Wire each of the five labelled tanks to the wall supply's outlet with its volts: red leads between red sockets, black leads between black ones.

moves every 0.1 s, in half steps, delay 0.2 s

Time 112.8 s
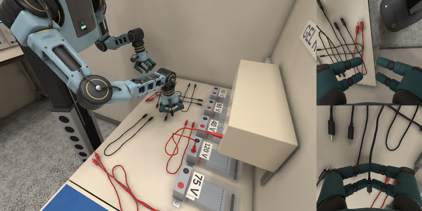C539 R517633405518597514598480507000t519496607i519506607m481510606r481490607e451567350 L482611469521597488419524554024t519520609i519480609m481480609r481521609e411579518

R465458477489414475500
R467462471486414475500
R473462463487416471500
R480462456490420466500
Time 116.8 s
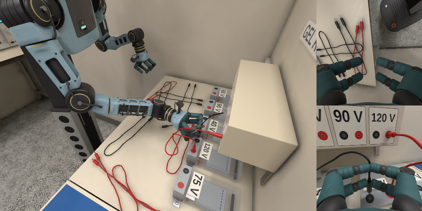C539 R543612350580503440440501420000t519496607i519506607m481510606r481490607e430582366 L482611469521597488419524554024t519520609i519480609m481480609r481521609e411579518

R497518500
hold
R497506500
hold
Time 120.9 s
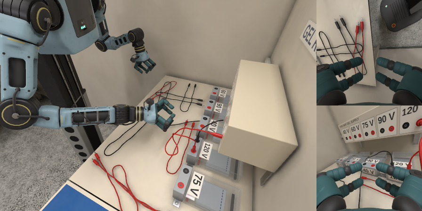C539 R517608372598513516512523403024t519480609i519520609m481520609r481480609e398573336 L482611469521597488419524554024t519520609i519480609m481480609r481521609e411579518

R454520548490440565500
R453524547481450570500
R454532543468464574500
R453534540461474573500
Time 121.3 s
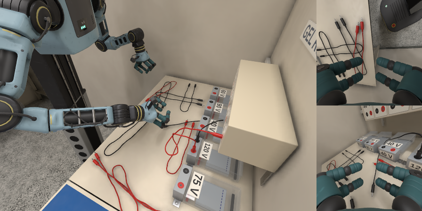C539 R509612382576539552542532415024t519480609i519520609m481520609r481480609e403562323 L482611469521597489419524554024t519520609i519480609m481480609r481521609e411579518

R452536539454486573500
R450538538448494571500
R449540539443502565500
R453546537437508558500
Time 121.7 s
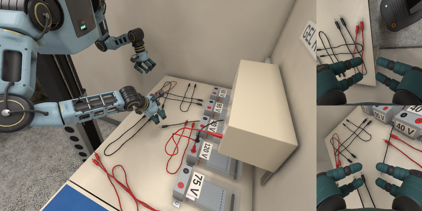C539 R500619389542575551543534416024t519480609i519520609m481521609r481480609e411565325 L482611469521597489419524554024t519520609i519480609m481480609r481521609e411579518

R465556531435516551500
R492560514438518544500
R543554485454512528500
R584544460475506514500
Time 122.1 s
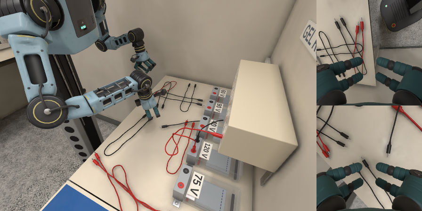C539 R491628395512597520530516406024t519480609i519520609m481521609r481480609e425572336 L482611469521597489419524554024t519520609i519480609m481480609r481521609e411579518

R598538451
R581532458
R549520474
hold
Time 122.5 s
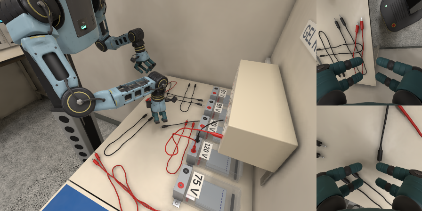C539 R502637390500600500524500403024t519480609i519520609m481521609r481480609e438573348 L482611469521597488419524554024t519520609i519480609m481480609r481521609e411579518

hold
hold
hold
R506502499
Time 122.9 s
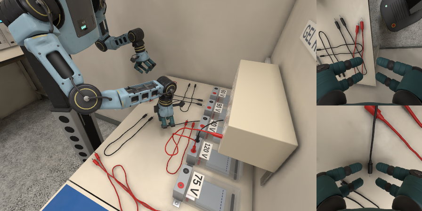C539 R508639387500600500524500403024t519480609i519520609m481521609r481480609e442572350 L482611469521597489419524554024t519520609i519480609m481480609r481521609e411579518

R512506501500502500500
R522508504
R526508505500504500500
R526508505
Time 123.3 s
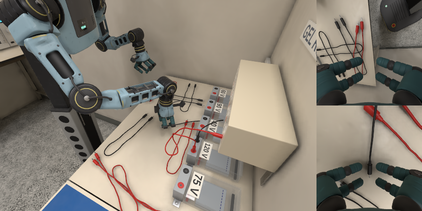C539 R509640387500600500524500403024t519480609i519520609m481521609r481480609e443572350 L482611469521597488419524554024t519520609i519480609m481480609r481521609e411579518

R520510503
R510518503
R504526501
R500526500
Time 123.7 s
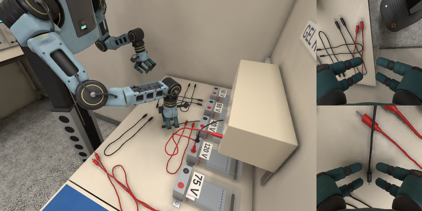C539 R513642388500600500522500402024t519480609i519520609m481521609r481480609e446571354 L482611469521597488419524554024t519520609i519480609m481480609r481521609e411579518

R498522499
R498514499
hold
hold
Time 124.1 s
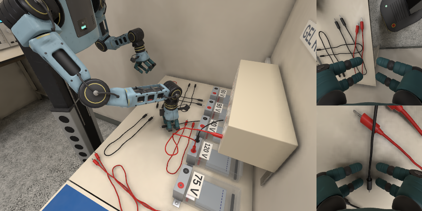C539 R514646388500600500522500402024t519480609i519520609m481521609r481480609e447571356 L482611469521597488419524554024t519520609i519480609m481480609r481521609e411579518

hold
R498506499t500505501i500496501m500495501r500504501
R498508499
Ri500496501r500504501
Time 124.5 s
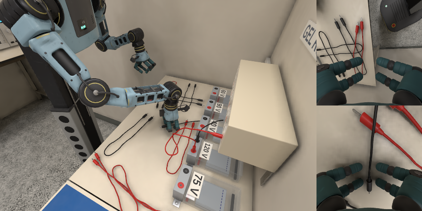C539 R514646388500600500522500402023t519480609i519520609m481520609r481480609e447571356 L482611469521597488419524554024t519520609i519480609m481480609r481521609e411579518

Rt500505500i500495500m500496500r500505500
Rt500505500i500495500m500496500
Rm500496501r500504501
R496508499t500504501i500496501m500496501r500504501
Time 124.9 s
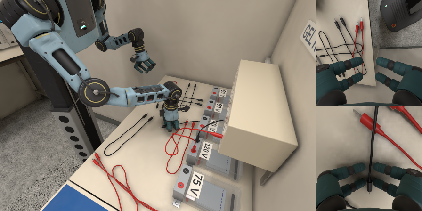C539 R514646388500600500522500402011t519487608i519514608m481514608r481486608e447571357 L482611469521597488419524554024t519520609i519480609m481480609r481521609e411579518

Rt500504501i500496501m500502501r500499501
Rt500504501i500496501m500502501
Rt500505501i500496501
Rt500501501i500500501m500500501r500500501
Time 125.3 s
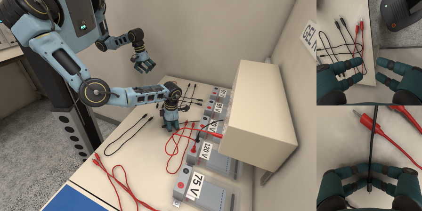C539 R514646388500600500522500402002t519492609i519510608m481512608r481488608e447571357 L482611469521597488419524554024t519520609i519480609m481480609r481521609e411579518

Rt500506495i500490492m500489493r500511493
Rt500512488i500481482m500480483r500520483
Rt500516483i500476474m500476475r500524475
R497506498t500515485i500477476m500478477r500522477
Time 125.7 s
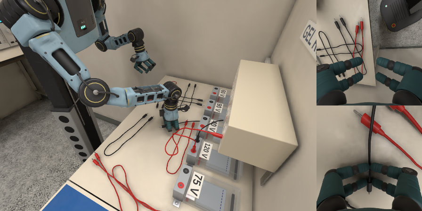C539 R514646388501600500522500402000t519494608i519509608m481511608r481489608e447571357 L482611469521597488419524554024t519520609i519480609m481480609r481521609e411579518

Rt500513488i500480479m500479479
hold
R494500498r500521479
R480480507
R458458516
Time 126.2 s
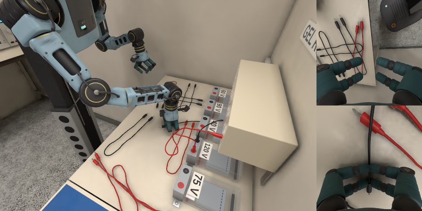C539 R514647388500600500522500402000t519496606i519505606m481510606r481490606e447571357 L482611469521597488419524554024t519520609i519480609m481480609r481521609e411579518

R424442536m500479479e454514458
R393440551e442516460
R378436564499490502500e445516467
R387428563500476503500e459510478
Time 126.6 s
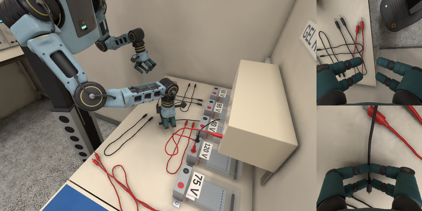C539 R509641390501600500522500402000t519496606i519505606m481510606r481490606e443573353 L483611469521597488419524554024t519520609i519480609m481480609r481521609e411579518

R431416544499456502500r500522478e494494481
R481408516498438503500
R523414492498424503500
R541426478496418505500
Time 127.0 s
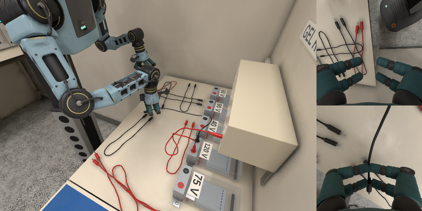C539 R491629400501600500533499406000t519496606i519505606m481510606r481490607e435575347 L482611469521597488419524554024t519520609i519480609m481480609r481521609e411579518

R544438470498414503500
R542446466498414503500
R536452462498412503500
R532456459499412502500
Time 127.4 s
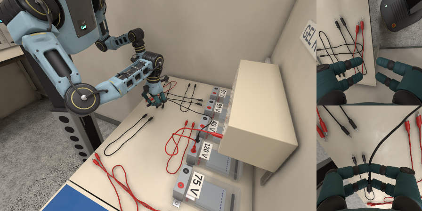C539 R496616398500600498572499431000t519496606i519505606m481510607r481490607e443569344 L483611469521597488419524554024t519520609i519480609m481480609r481521609e411579518

R532458454500412503500
R529460450500412503500
R530462442500412503500
R531464438500412503500
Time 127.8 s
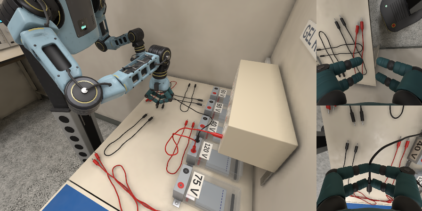C539 R502608391500600497597499476000t519496606i519505606m481510607r481490607e449561339 L482611469521597488419524554024t519520609i519480609m481480609r481521609e411579518

R531466431500414503500
R534466426500416500500
R539468420500418500500
R545470412500418500500
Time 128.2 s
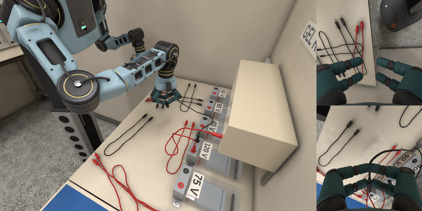C539 R508602381499600497596501527000t519496606i519505606m481510607r481490607e450554333 L482611469521597488419524554024t519520609i519480609m481480609r481521609e411579518

R553474405500422500500
R562478399501426498500
R572488399501436498500
R579500402501448498500
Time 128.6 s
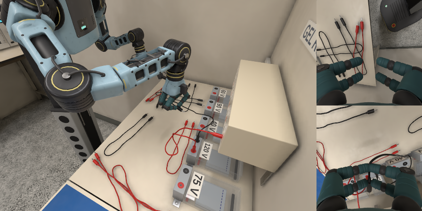C539 R516597366500600498572501569000t519496606i519505606m481510607r481490607e451547327 L482611469521597488419524554024t519520609i519480609m481480609r481521609e411579518

R580508422500468500500
R569512444
R544510470
hold
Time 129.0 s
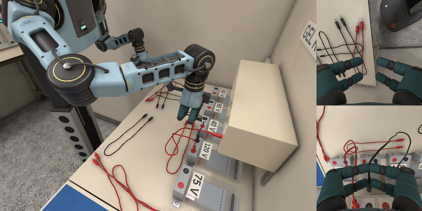C539 R529597349500600500546500589000t519496606i519505606m481510607r481490607e455543329 L482611469521597489419524554024t519520609i519480609m481480609r481521609e411579518

R504500498
hold
hold
hold
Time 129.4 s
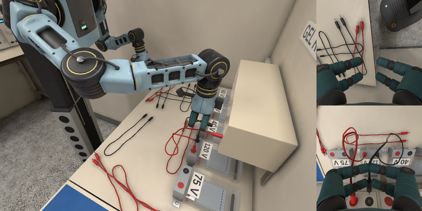C539 R536598345500600500545500589000t519496606i519505606m481510607r481490607e459542333 L483611469521597488419524554024t519520609i519480609m481480609r481521609e411579518

hold
hold
hold
R497498500500498497500
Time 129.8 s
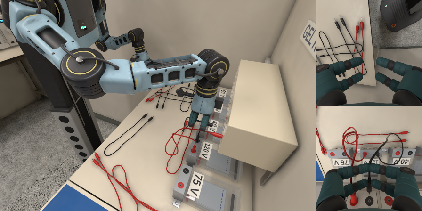C539 R536598345501600499545500589000t519496606i519505606m481510607r481490607e459542333 L482611469521597489419524554024t519520609i519480609m481480609r481521609e411579518

R506498495498496496500
R515496489498494493500
R522496487498494496500
R524496488
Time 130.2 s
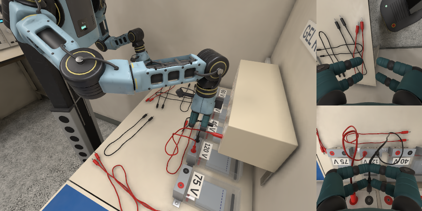C539 R536598345502600499544500590000t519496606i519505606m481510607r481490607e459542333 L482611469521597488419524554024t519520609i519480609m481480609r481521609e411579518

R520496490
R515498493
hold
hold
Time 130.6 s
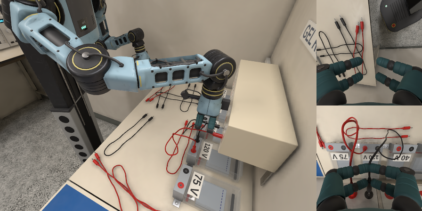C539 R541598343503600498541500591000t519496606i519505606m481510607r481490607e462540335 L482611469521597489419524554024t519520609i519480609m481480609r481521609e411579518

hold
hold
R504498498
R507498498
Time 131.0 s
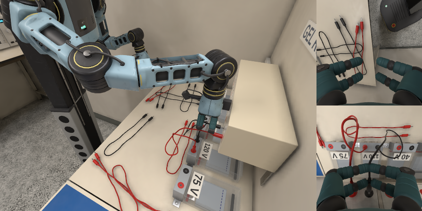C539 R541598342503600498542500591000t519496606i519505606m481510607r481490607e463540336 L482611469521597488419524554024t519520609i519480609m481480609r481521609e411579518

R507498498
hold
hold
hold
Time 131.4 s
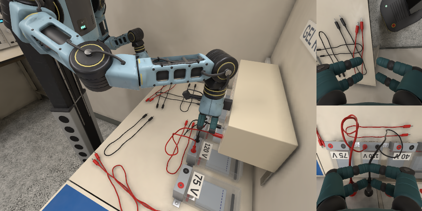C539 R541597342504600498542500591000t519496606i519505606m481510607r481490607e464540337 L482611469521597488419524554024t519520609i519480609m481480609r481521609e411579518

hold
R505498496
R512500494
R518500493
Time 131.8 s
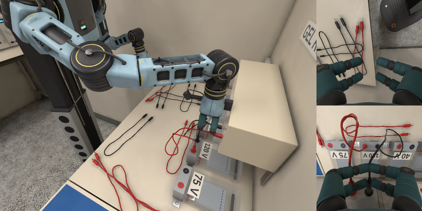C539 R542598342504600498542500591000t519496606i519505606m481510607r481490607e464540337 L482611469521597488419524554024t519520609i519480609m481480609r481521609e411579518

R520500490
hold
R517502490
R512504494500500500500
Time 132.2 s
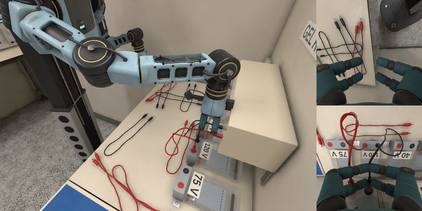C539 R543597341504600498542500591000t519496606i519505606m481510607r481490607e466539340 L481611469521597488419524554024t519520609i519480609m481480609r481521609e411579518

hold
hold
hold
R504500498i500481480
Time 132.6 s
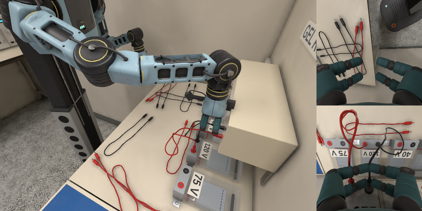C539 R544598341504600497542500591000t519496606i519505606m481510607r481490607e466538340 L481611469521597488419524554024t519520609i519480609m481480609r481521609e411579518

R500498500t500507493i500487487m500484486r500516485
R499498502t500495500i500501498m500498497r500503496
Rt500485503i500513503m500509502r500491502
Rt500484503i500516503m500510502r500490502
Rt500486503i500516503m500511503r500489502
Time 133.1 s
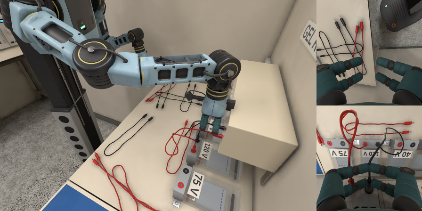C539 R544598341505600497542500591000t519495606i519506606m481510607r481489607e465539339 L482611469521597488419524554024t519520609i519480609m481480609r481521609e411579518

Rt500495501i500508502m500506502r500494502
Ri500502501m500502501r500496501
Rt500502500i500499500
Rm500499500
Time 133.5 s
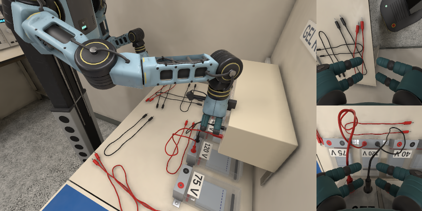C539 R544598341504600498542500591027t519478609i519521609m481521609r481480609e465539339 L483612469521597488419524554024t519520609i519480609m481480609r481521609e411579518

R494500501
hold
hold
Rr500499501
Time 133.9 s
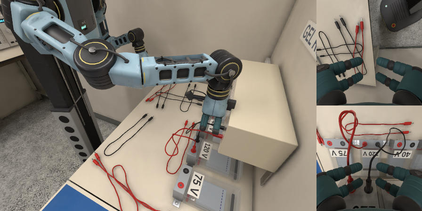C539 R544597341504600498542501591024t519480609i519521609m481520609r481479609e465539339 L482611469521597488419524554024t519520609i519480609m481480609r481521609e411579518

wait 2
R492478501r500499501
R482456507
R453442523r500500501e467492451
R419444540r500501500
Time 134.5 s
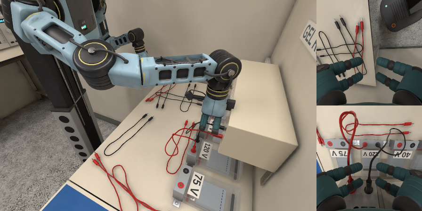C539 R543597341504600498542501591024t519480609i519520609m481520609r481479609e464539338 L482611469521597488419524554024t519520609i519480609m481480609r481521609e411579518

R384462556
R365478565
R369494563
R387500556
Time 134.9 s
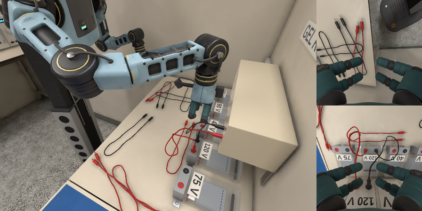C539 R533588347505600497542500591024t519480609i519520609m481520609r481479610e456539327 L482611469521597488419524554024t519520609i519480609m481480609r481521609e411579518

R426502537
hold
hold
hold
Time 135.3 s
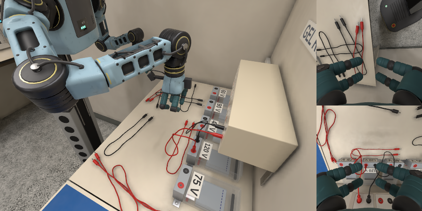C539 R513587356505600497542500591024t519480609i519520609m481520609r481479610e445540319 L482611469521597488419524554024t519520609i519480609m481480609r481521609e411579518

hold
hold
hold
R499498502
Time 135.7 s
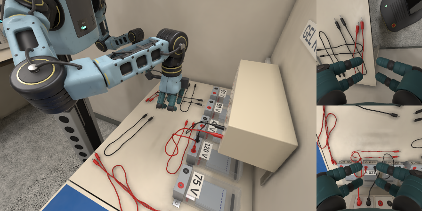C539 R512587356504600498542500591024t519480609i519520609m481520609r481479610e444540319 L482611469521597489419524554024t519520609i519480609m481480609r481521609e411579518

R500498503
hold
R500500503
hold
hold
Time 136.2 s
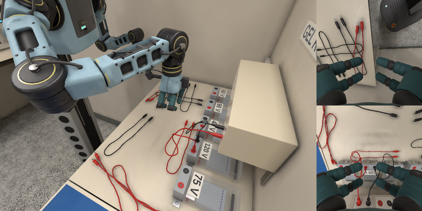C539 R512587357504600498542500591024t519480609i519520609m481520609r481479610e445540319 L482611469521597489419524554024t519520609i519480609m481480609r481521609e411579518

hold
B503503500
B512511500
B524521500
B534531499
B540537499
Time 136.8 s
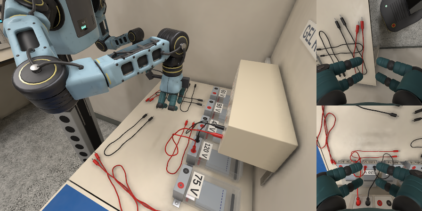C539 R513587357504600498542500591024t519480609i519520609m481520609r481479610e447541321 L483611470521597489419524554024t519520609i519480609m481480609r481521609e413579520

B541538499
B538534500
B529526500
B517516500
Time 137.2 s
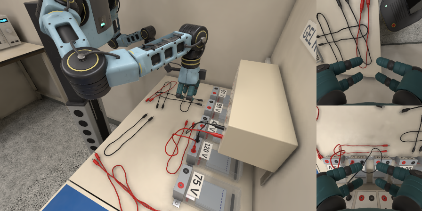C539 R531588372504600498542501591024t519480609i519520609m481520609r481479610e463541334 L501612484521597488419524554024t519520609i519480609m481480609r481521609e429579533

hold
hold
hold
hold
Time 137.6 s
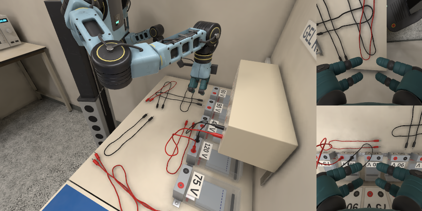C539 R540588379504600497542501591024t519480609i519520609m481520609r481479610e471540340 L510612491521597488419524554024t519520609i519480609m481480609r481521609e438579540

hold
hold
hold
hold
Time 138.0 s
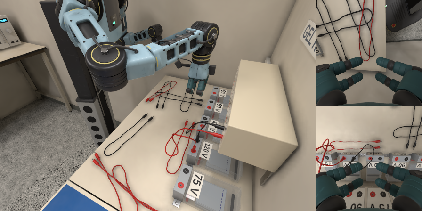C539 R538588377504600498542500591024t519480609i519520609m481520609r481479610e471541340 L509611490521597489419524554024t519520609i519480609m481480609r481521609e438579539

hold
hold
hold
hold
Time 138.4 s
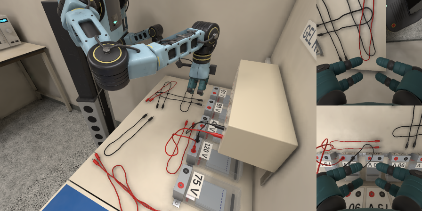C539 R539587378504600498542500591024t519480609i519520609m481520609r481479610e471541340 L509611490521597488419524554024t519520609i519480609m481480609r481521609e438579539

R510502530
R522508561502502501500
R539522596502502504500
R548540614502502504500
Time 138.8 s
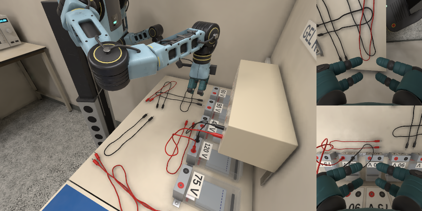C539 R539588378504600498542500591024t519480609i519520609m481520609r481479610e472541341 L509611490521597488419524554024t519520609i519480609m481480609r481521609e438579539

R546572610502502504500
R534604589502502504500
R517632555
R505648524
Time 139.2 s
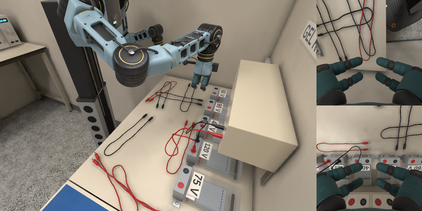C539 R547594396501600499543500590024t519480609i519520609m481520609r481479610e483546353 L509611490521597489419524554024t519520609i519480609m481480609r481521609e438579539

R498656506
R496654499
R497636498
R497610498
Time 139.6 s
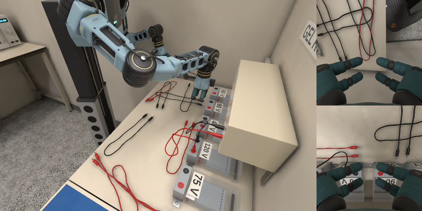C539 R549615403499600500544501590024t519480609i519520609m481520609r481480610e485554363 L509611490521597488419524554024t519520609i519480609m481480609r481521609e438579539

R497568498
hold
hold
hold
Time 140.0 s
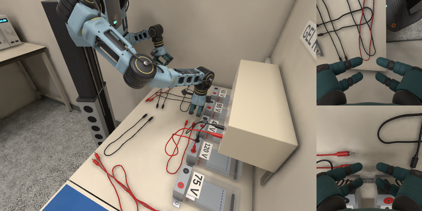C539 R549638403499600500544501590024t519480609i519520609m481520609r481480610e484560370 L509611490521597488419524554024t519520609i519480609m481480609r481521609e438579539

hold
hold
hold
R498500499
